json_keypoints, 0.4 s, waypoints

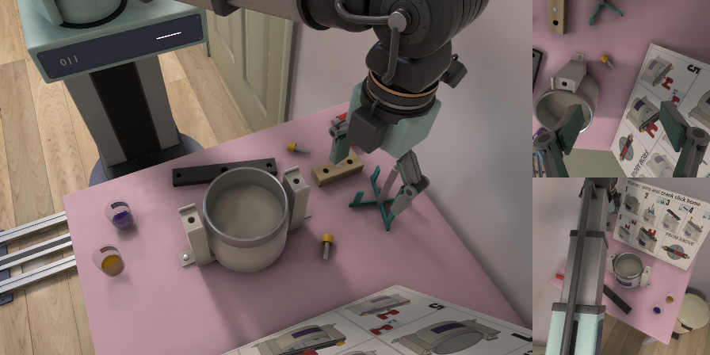R 698 246 1060, 9 -3 -100, 96 27 8, 86. Camera 892 12 1479, -49 24 -84, 41 91 3
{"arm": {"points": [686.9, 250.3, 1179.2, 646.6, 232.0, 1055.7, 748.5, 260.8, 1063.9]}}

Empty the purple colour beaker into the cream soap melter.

{"arm": {"points": [667.3, 184.4, 1170.9, 626.7, 201.7, 1052.7, 703.1, 186.5, 1049.9]}}
